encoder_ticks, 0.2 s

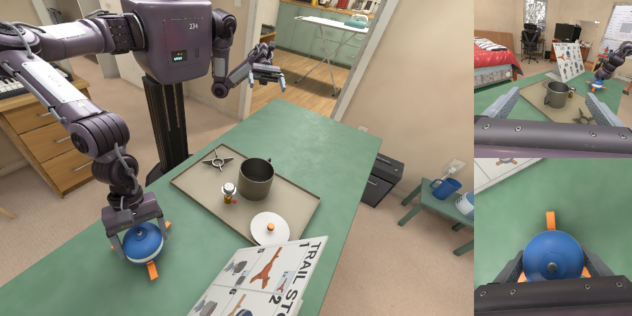R joints 104 61 -121 81 -55 -2 -57, 592 -439 47, 33 -7 -94, -21 -98 0, 89. L joints -6 2 36 144 -84 -11 -125, 430 154 247, 75 -65 -14, -65 -76 6, 110. Torso joints 671. Base. Camera 897 -468 575, -50 54 -67, 67 73 9
3227,2743,672,2974,1419,2026,1402,89,1974,2074,2462,3690,1097,1921,622,110,671,0,0,2048

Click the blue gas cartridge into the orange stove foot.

3222,2743,672,2973,1424,2025,1402,79,1974,2074,2462,3689,1097,1922,621,110,671,0,0,2048
